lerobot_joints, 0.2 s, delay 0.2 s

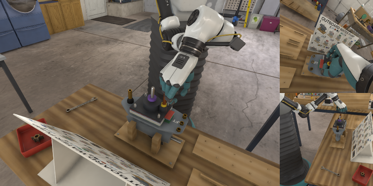R joints 35 -6 81 -33 -96 54, 564 -265 260, 0 8 -100, 50 -86 -7, 14, tips 17 25 106, 18 65 107, 7 43 74, -10 40 66, -21 39 59. Torso joints 450. Base. Camera 891 -458 562, -77 18 -61, 21 98 1
{"j1.pos": 35.0, "j2.pos": -5.7, "j3.pos": 81.2, "j4.pos": -32.9, "j5.pos": -96.0, "j6.pos": 53.8, "grip.pos": 15, "thumb_x.pos": 17.0, "thumb_y.pos": 25.0, "thumb_z.pos": 106.0, "index_x.pos": 17.9, "index_y.pos": 65.3, "index_z.pos": 107.3, "middle_x.pos": 6.7, "middle_y.pos": 43.4, "middle_z.pos": 73.9, "ring_x.pos": -10.2, "ring_y.pos": 40.1, "ring_z.pos": 65.8, "little_x.pos": -20.9, "little_y.pos": 39.0, "little_z.pos": 59.3, "t1.pos": 449.6, "forward.pos": 0.0, "left.pos": 0.0, "turn_left.pos": 0.0}

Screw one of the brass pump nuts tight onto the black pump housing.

{"j1.pos": 37.4, "j2.pos": -8.9, "j3.pos": 70.1, "j4.pos": -38.9, "j5.pos": -92.8, "j6.pos": 64.7, "grip.pos": 8, "thumb_x.pos": 17.9, "thumb_y.pos": 28.6, "thumb_z.pos": 106.6, "index_x.pos": 17.6, "index_y.pos": 64.4, "index_z.pos": 107.6, "middle_x.pos": 6.3, "middle_y.pos": 44.4, "middle_z.pos": 74.4, "ring_x.pos": -9.9, "ring_y.pos": 40.1, "ring_z.pos": 65.3, "little_x.pos": -20.4, "little_y.pos": 39.0, "little_z.pos": 59.8, "t1.pos": 449.6, "forward.pos": 0.0, "left.pos": 0.0, "turn_left.pos": 0.0}
